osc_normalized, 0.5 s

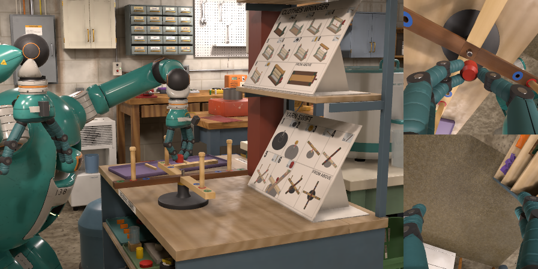R 288 -441 238, 0 0 -100, 49 87 -1, 126, tips 0 -75 146, 12 74 147, -12 74 147. L 472 99 151, 0 0 -100, -54 -84 0, 16, tips 0 17 145, 12 -17 146, -12 -16 146. Base. Camera 836 -1426 470, -18 97 -16, 98 19 0

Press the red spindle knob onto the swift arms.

[0.000, 0.000, 0.000, 0.000, 0.000, 0.000, -1.00, 0.000, 0.000, 0.000, 0.000, 0.000, 0.000, 0.000, 0.000, 0.000, 0.067, -0.040, -0.058, 0.000, 0.000, 0.000, 0.99, 0.000, -0.064, -0.044, 0.000, 0.063, -0.031, 0.000, 0.057, -0.025, 0.000, 0.000, 0.000]
